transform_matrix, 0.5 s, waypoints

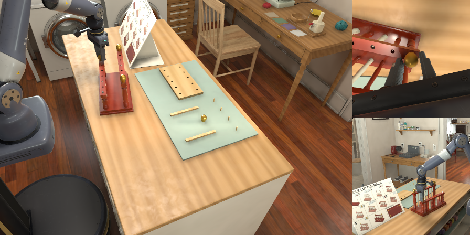R 450 306 137, 0 -1 -100, -32 95 -1, 33. Base. Camera 288 -871 891, 31 63 -71, 91 -40 4
matrix: -0.949 -0.315 -0.002 0.450 -0.315 0.949 -0.008 0.306 0.005 -0.007 -1.000 0.137; gripper: 0.033
base: 0.000 0.000 0.000

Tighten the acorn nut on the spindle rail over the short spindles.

matrix: -0.949 -0.316 0.006 0.450 -0.316 0.949 -0.009 0.305 -0.002 -0.010 -1.000 0.138; gripper: 0.000
